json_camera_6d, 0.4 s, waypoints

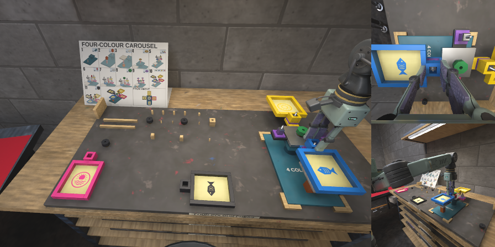R 383 49 523, 0 73 68, 5 -68 73, 32. Base. Camera 553, 0 -73 -68
{"arm": {"position": [0.383, 0.049, 0.523], "rotation": [-0.999, -0.035, 0.039, 0.052, -0.679, 0.732], "gripper": 0.032}, "base": [0.000, 0.000, 0.000]}

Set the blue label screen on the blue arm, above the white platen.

{"arm": {"position": [0.382, 0.057, 0.531], "rotation": [-0.999, -0.035, 0.038, 0.051, -0.679, 0.733], "gripper": 0.000}, "base": [0.000, 0.000, 0.000]}
